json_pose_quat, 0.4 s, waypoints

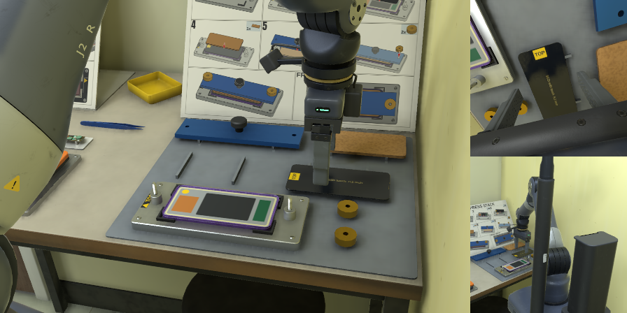R 568 -111 46, 0 0 -100, 97 24 0, 84. Base. Camera -53 -324 458, 73 43 -53, 47 -88 -6
{"arm": {"position": [0.568, -0.111, 0.046], "rotation": [0.000, -0.617, -0.787, 0.000], "gripper": 0.084}, "base": [0.000, 0.000, 0.000]}

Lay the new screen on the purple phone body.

{"arm": {"position": [0.569, -0.116, 0.019]}}
